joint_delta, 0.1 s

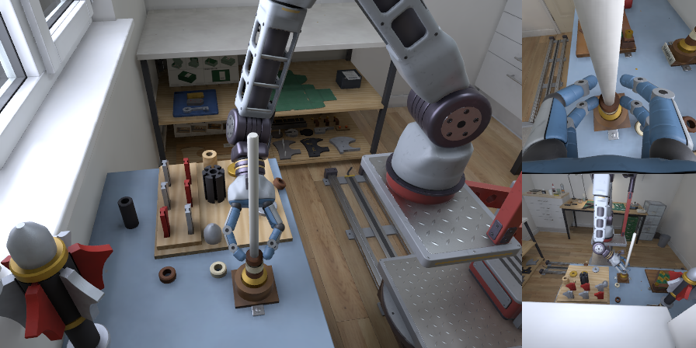R joints 5 35 130 79 54 -71, 726 162 120, 7 79 -61, 100 -9 -1, 31, tips 18 -24 147, 18 24 147, -18 24 146, -18 -24 147. Torso joints 364. Base. Camera 790 617 686, -13 -77 -63, -99 16 1

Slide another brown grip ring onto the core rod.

R499505500505497494500t500499499i500500499m500499500r500501499 B500500500
